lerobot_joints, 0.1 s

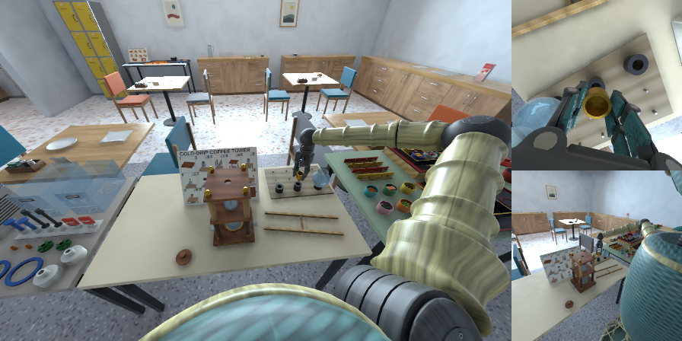R joints 130 73 30 103 -84 -67 -92, 646 -580 132, 1 0 -100, 91 41 1, 40. Torso joints 635. Base. Head -27 41. Camera 127 -40 772, 67 -34 -66, -45 -89 0
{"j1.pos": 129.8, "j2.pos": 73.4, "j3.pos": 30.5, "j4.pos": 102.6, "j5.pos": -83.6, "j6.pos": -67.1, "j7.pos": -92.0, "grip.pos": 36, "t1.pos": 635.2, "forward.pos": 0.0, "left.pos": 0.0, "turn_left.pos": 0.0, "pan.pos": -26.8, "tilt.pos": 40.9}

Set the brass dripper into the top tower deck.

{"j1.pos": 133.8, "j2.pos": 74.0, "j3.pos": 31.0, "j4.pos": 104.1, "j5.pos": -82.8, "j6.pos": -71.3, "j7.pos": -91.2, "grip.pos": 30, "t1.pos": 634.8, "forward.pos": -0.1, "left.pos": 0.0, "turn_left.pos": 0.0, "pan.pos": -26.8, "tilt.pos": 40.9}
